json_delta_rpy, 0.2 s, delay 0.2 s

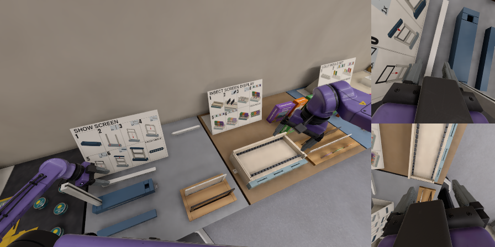R 465 -389 322, 0 0 -100, -64 -77 0, 94. L 354 416 81, 18 -50 -85, -90 -43 7, 52. Base. Camera 128 5 774, 66 4 -75, 6 -100 0

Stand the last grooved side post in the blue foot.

{"left": {"position": {"x": -0.1, "y": -0.4, "z": -0.7}, "rotation": {"roll": 0.3, "pitch": -0.1, "yaw": -0.4}}}
